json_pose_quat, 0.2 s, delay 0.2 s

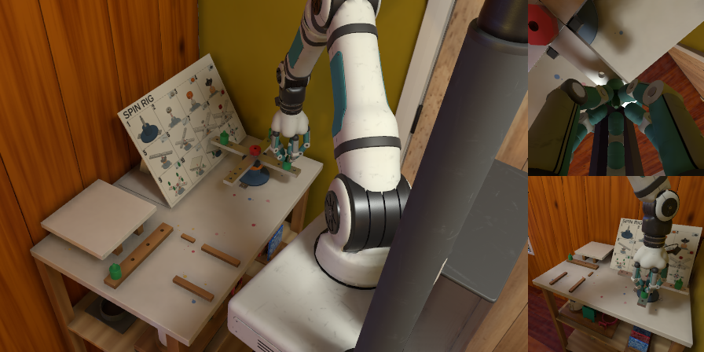R 459 -378 132, -4 -2 -100, -100 -2 4, 20, tips 0 -18 147, 17 -6 147, 10 14 146, -11 15 147, -17 -6 147. Base. Camera -114 534 952, 44 -62 -65, -78 -62 7
{"arm": {"position": [0.459, -0.378, 0.132], "rotation": [0.021, 0.716, -0.698, -0.005], "gripper": 0.020, "thumb": [0.000, -0.018, 0.147], "index": [0.017, -0.006, 0.147], "middle": [0.010, 0.014, 0.146], "ring": [-0.011, 0.015, 0.147], "little": [-0.017, -0.006, 0.147]}, "base": [0.000, 0.000, 0.000]}

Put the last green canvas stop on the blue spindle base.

{"arm": {"position": [0.465, -0.342, 0.156], "rotation": [0.017, 0.727, -0.687, -0.005], "thumb": [0.000, -0.019, 0.146], "ring": [-0.011, 0.014, 0.147], "little": [-0.017, -0.006, 0.146]}}
